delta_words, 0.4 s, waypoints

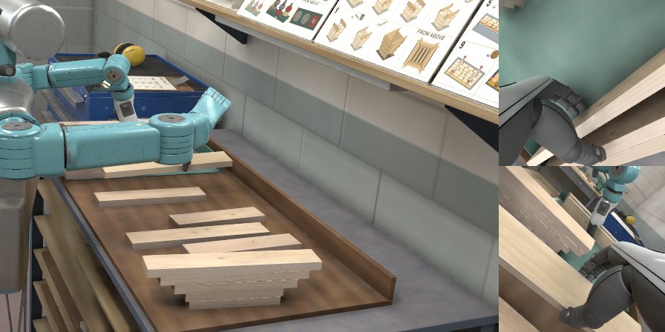R -122 607 1890, -8 99 12, -46 -14 88, 52, tips 15 12 125, 21 79 125, 4 79 125. L -313 630 2212, -12 60 79, -51 -72 47, 62, tips 15 -8 125, 21 -85 126, 4 -85 125. Base. Camera 696, 3 31 95, 100 -10 0

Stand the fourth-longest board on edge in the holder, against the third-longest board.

R left 6 up 73 near 33 tipaway 21 ccw 6 tipleft 14 close 15t504541489i499475494m500485496 L left 6 down 1 away 30 tipaway 0 open 1t500500500i500500500m500500500 B500500500
